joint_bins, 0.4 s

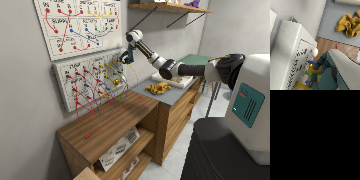R joints 58 52 67 33 -105 123, 521 -651 1117, 77 20 -61, -42 -56 -71, 1, tips 18 34 106, 19 55 108, 7 45 63, -10 43 56, -22 42 51. Torso joints 339. Base. Camera 405 329 1404, 1 -88 -47, -100 -1 0

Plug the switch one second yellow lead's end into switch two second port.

129 127 126 126 128 128 0 127 125 130 128 130 129 128 128 129 128 128 129 128 128 129 128 128 128 128
